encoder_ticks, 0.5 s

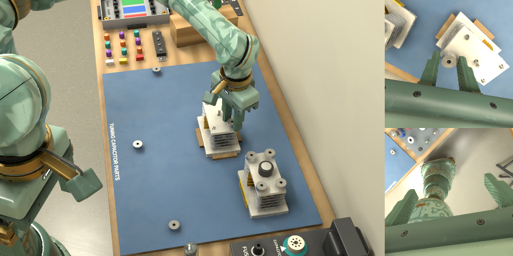R joints 137 47 -102 106 -101 127 -165, 385 -221 1308, 0 0 -100, 0 -100 0, 110. L joints 75 54 -83 88 108 -97 -63, 493 336 965, 0 0 -100, -79 61 0, 29. Torso joints 409. Base. Camera 663 -512 1864, -20 65 -73, 95 30 0
3605,2578,890,3250,896,3489,165,110,2901,2657,1100,3054,3280,944,1333,29,409,0,0,2048

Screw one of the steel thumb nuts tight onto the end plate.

3605,2578,890,3250,896,3489,165,110,2938,2657,1045,3053,3289,973,2096,29,409,0,0,2048
